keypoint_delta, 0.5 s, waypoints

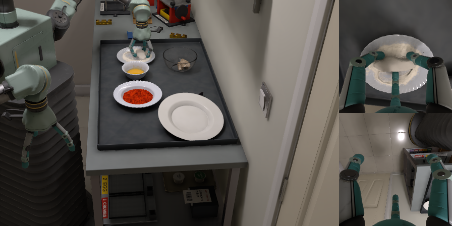R -346 878 1019, 0 100 0, 45 0 89, 142, tips 0 -82 147, 71 41 147, -71 41 147. L -101 1082 2000, 1 100 1, 77 0 -64, 56, tips 0 36 147, 31 -18 147, -31 -18 147. Base. Camera 1108, 2 59 81, 100 -3 0

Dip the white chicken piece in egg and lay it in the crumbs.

R500500500 L500501500486500512515500488t500490500i491505500m509505500 B500500500
